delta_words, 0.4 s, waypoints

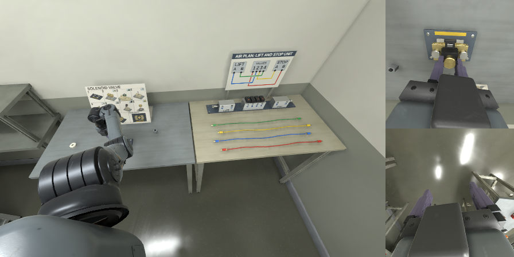R 341 637 -423, 0 100 0, 41 0 -91, 94. L -518 784 546, 0 100 0, -100 0 5, 30. Base. Head 66 52. Camera 899, 0 78 62, 100 0 0

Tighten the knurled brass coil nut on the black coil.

R right 0 L down 1 cw 34 tipleft 1 close 11
